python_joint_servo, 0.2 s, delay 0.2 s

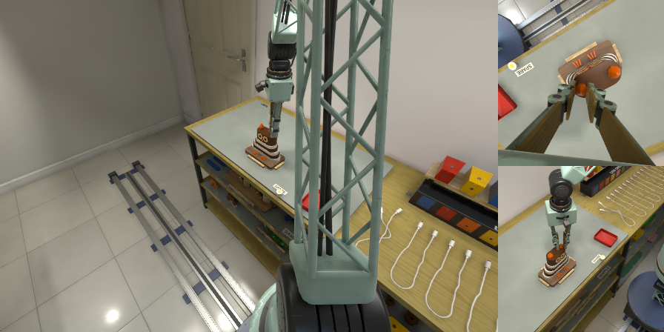R joints 42 31 109 0 40 -95, 559 -477 184, 0 0 -100, 80 -60 0, 23. Torso joints 92. Camera 41 154 727, 53 -50 -68, -68 -73 0
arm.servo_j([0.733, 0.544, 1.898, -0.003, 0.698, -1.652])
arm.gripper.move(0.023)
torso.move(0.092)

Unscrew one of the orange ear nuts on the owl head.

arm.servo_j([0.736, 0.546, 1.894, 0.009, 0.706, -2.305])
arm.gripper.move(0.018)
